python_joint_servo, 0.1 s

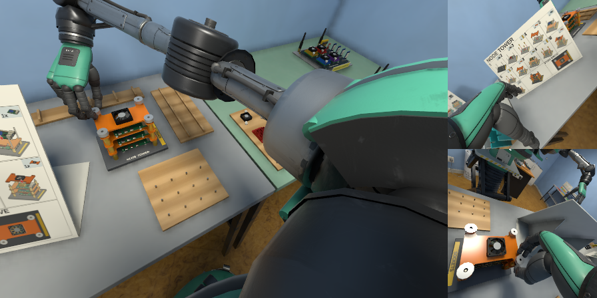R joints 87 12 -62 26 98 -109 -112, 582 -144 120, -2 2 -100, -64 77 3, 24, tips 15 28 124, 24 66 125, 6 67 125, -10 41 66, -21 39 59. L joints 59 116 -50 126 115 -48 -17, 383 372 213, 0 0 -100, -88 48 0, 96, tips 15 12 123, 21 -106 124, 4 -106 125, -13 -107 122, -28 -104 102. Torso joints 238. Base. Head -46 46. Camera 112 -58 484, 38 -50 -78, -71 -70 9
right.servo_j([1.520, 0.214, -1.089, 0.462, 1.715, -1.896, -1.950])
right.gripper.move(0.024)
right.move_thumb(0.015, 0.028, 0.124)
right.move_index(0.024, 0.066, 0.125)
right.move_middle(0.006, 0.067, 0.125)
right.move_ring(-0.010, 0.041, 0.066)
right.move_little(-0.021, 0.039, 0.059)
left.servo_j([1.027, 2.022, -0.879, 2.208, 2.014, -0.838, -0.304])
left.gripper.move(0.096)
left.move_thumb(0.015, 0.012, 0.123)
left.move_index(0.021, -0.106, 0.124)
left.move_middle(0.004, -0.106, 0.125)
left.move_ring(-0.013, -0.107, 0.122)
left.move_little(-0.028, -0.104, 0.102)
torso.move(0.238)
base.move(0.000, 0.000, 0.000)
head.move(-0.799, 0.804)

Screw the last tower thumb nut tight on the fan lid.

right.servo_j([1.520, 0.213, -1.089, 0.458, 1.713, -1.894, -1.950])
right.gripper.move(0.018)
right.move_thumb(0.015, 0.030, 0.124)
right.move_index(0.024, 0.064, 0.125)
right.move_middle(0.006, 0.063, 0.125)
left.servo_j([1.027, 2.022, -0.879, 2.208, 2.014, -0.838, -0.303])
